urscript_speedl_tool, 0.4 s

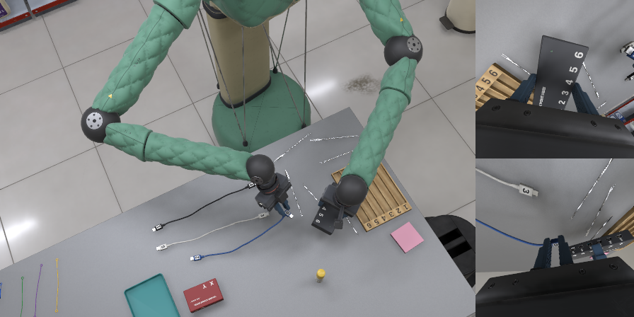R 44 1588 542, 34 90 -29, 64 1 77, 15. L 200 1608 547, -16 98 8, -86 -17 47, 70. Camera 1692, -6 91 41, 100 6 0

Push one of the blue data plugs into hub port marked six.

speedl(in_tool([-0.053, 0.094, 0.063, -0.07, -0.02, -0.12]), a=5) # right
rq_move(255) # right
speedl(in_tool([0.000, -0.009, 0.009, 0.02, -0.06, 0.21]), a=5) # left
rq_move(117) # left
